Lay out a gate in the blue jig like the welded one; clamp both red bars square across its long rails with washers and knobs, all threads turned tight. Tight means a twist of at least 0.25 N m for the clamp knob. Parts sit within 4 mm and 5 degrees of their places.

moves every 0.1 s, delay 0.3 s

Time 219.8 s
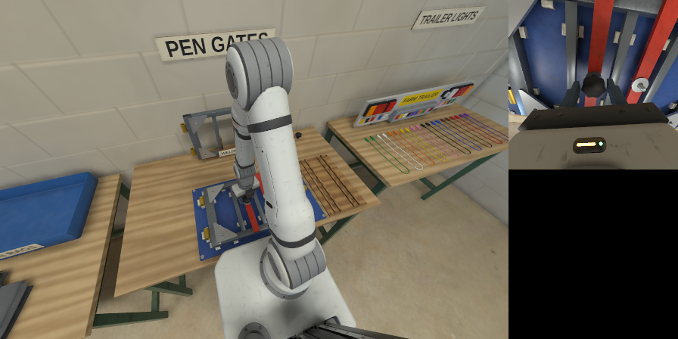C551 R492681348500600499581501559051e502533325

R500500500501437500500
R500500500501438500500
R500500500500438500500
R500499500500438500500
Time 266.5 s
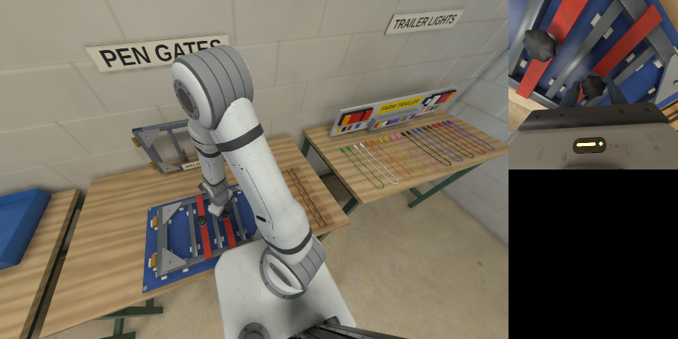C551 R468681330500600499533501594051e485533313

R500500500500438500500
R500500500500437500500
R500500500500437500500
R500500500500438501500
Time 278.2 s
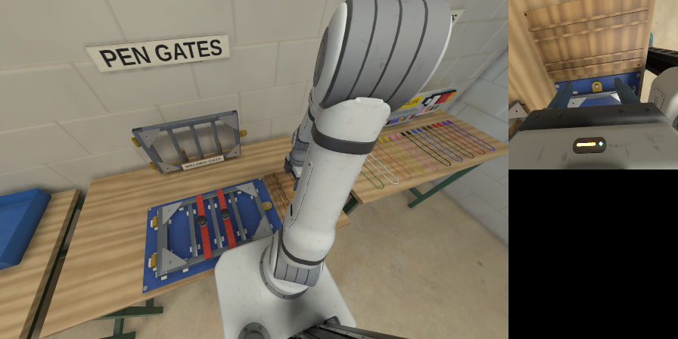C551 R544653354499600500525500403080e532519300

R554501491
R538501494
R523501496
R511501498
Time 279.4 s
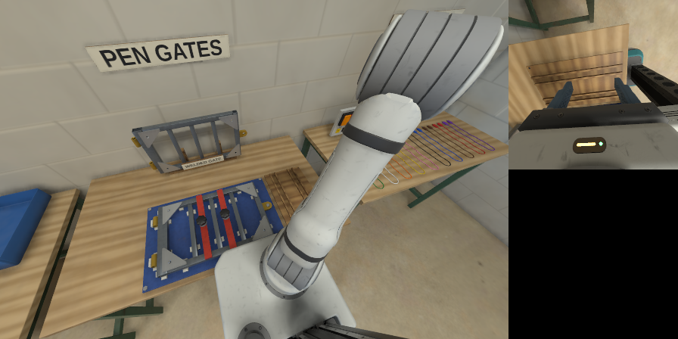C551 R582653349499600500525500403080e547522302

hold
hold
hold
hold
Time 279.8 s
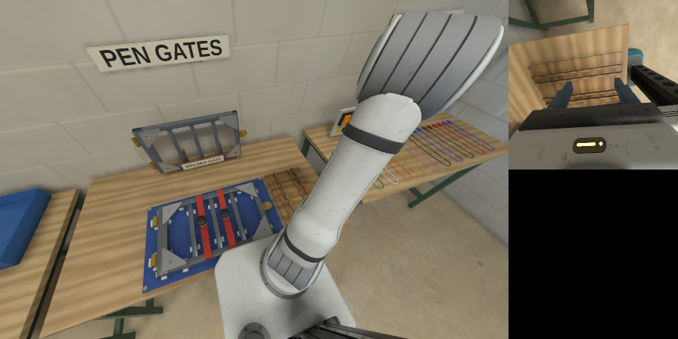C551 R582653349499600500525500403080e547522302

hold
hold
hold
hold
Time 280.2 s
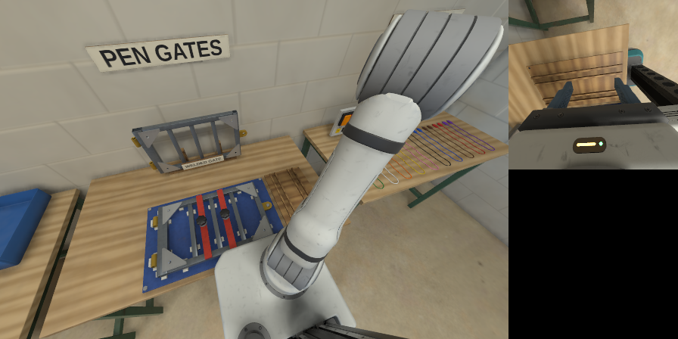C551 R582653349499600500525500403080e547522302

done
